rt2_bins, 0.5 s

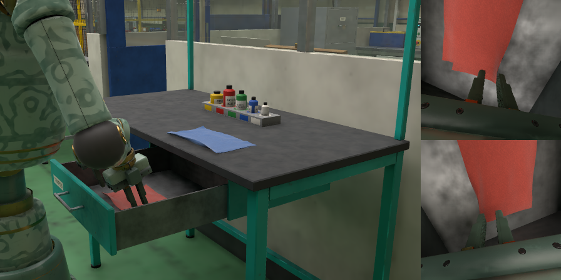R 300 -120 765, 31 0 -95, 95 0 31, 18. L 297 92 765, 30 0 -95, -95 -1 -30, 21. Base. Camera -191 -1140 1242, 56 79 -26, 82 -58 0

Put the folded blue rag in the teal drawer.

0 166 135 206 128 161 128 191 167 137 206 127 162 128 190 128 128 128
